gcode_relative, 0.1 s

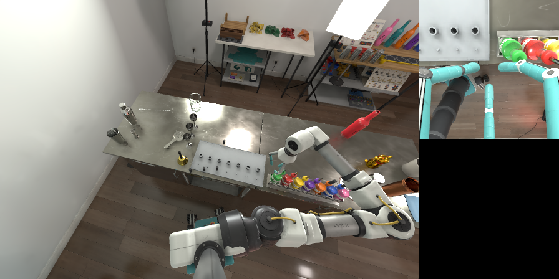R 288 -447 269, -1 -1 -100, -82 -57 1, 35, tips 0 -24 200, 21 12 199, -21 12 200. Base. Camera 36 -25 1147, 49 -8 -87, -17 -98 -1

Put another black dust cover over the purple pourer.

G91 G1 X9.4 Y21.5 Z-4.2 A0.0 B0.0 C0.0 S34.9
